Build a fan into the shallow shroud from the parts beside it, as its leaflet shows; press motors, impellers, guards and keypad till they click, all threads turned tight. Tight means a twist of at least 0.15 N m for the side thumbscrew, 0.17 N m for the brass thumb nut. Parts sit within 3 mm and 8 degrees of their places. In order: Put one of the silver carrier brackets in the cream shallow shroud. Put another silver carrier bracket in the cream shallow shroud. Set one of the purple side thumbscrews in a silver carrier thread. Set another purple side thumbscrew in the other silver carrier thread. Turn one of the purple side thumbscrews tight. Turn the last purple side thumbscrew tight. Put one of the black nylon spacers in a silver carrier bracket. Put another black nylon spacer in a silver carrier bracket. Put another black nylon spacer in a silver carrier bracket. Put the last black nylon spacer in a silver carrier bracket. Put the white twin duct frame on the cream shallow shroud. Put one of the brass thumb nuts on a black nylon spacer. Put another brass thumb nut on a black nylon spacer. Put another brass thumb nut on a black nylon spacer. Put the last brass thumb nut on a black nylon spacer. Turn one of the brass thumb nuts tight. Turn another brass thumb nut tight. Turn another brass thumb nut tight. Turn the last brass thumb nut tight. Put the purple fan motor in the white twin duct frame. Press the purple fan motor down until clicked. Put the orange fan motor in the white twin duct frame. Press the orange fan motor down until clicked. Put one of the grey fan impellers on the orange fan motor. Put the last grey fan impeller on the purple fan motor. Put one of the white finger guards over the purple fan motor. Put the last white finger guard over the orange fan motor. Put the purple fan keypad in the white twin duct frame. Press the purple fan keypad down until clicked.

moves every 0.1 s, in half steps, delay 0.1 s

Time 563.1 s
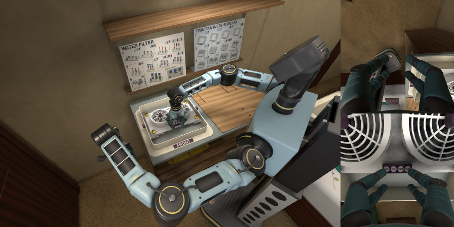C546 R498691408501600500593500537040t518472631i519528631m481529631r481472631e570626435 L445667335516598506467500594032t519524631i519476631m481476631r481524631e493620280

R502500504491500498500t500499500i500502500m500501500r500499500
R502500501491500498500i500505501
R502500501490500496500m500503501r500496501
R503502500
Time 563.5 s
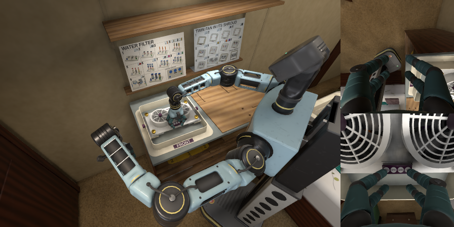C546 R498691409502600494593500537039t518472631i519527630m481527631r481474631e570628435 L445667335516598506467500594032t519524631i519476631m481476631r481524631e493620280

R504504501
R504508501
R504512501
R503514500
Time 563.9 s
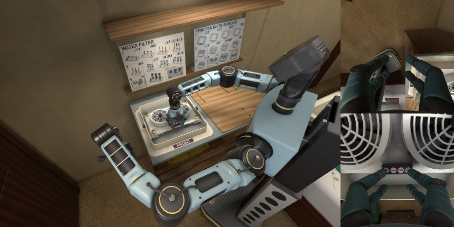C546 R498691409503600492593500536040t518472631i519528631m481528631r481472631e570629435 L445667335516598506467500594032t519524631i519476631m481476631r481524631e493620280

R503518500t500500501
R502522501
R502526501i500500501
hold
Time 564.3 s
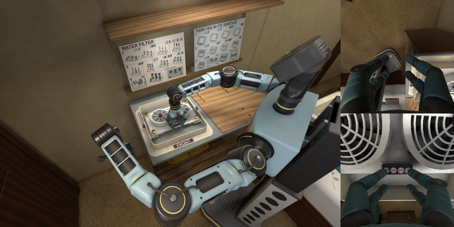C546 R498692409502600493593500537040t518472631i519528630m481528631r481472631e570629435 L446667335516599506467500594032t519524631i519476631m481476631r481524631e493620280

Rt501500501i500500502
hold
hold
R503502503 Lt500512500i500488500m500488500r500512500
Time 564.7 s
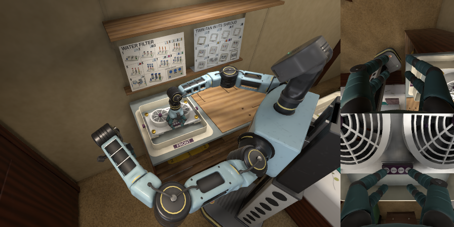C546 R498692409502600494593500537040t519472631i519529630m481528631r481472631e569629434 L446667335516599506467500594032t519524631i519476631m481476631r481524631e493620280

R505476504t500493501i500506502m500506500r500494500 Lt500524500i500476500m500476500r500524500
R516436506494504498500t500478500i500521501m500518500r500482500 Lt500533500i500466500m500466500r500534500
R530398508496508499500t500466499i500533499m500529500r500471500 Lt500529500i500468500m500468500r500532500
R565380511497516500500t500469499i500533499m500532500r500468500 Lt499520499m500478499
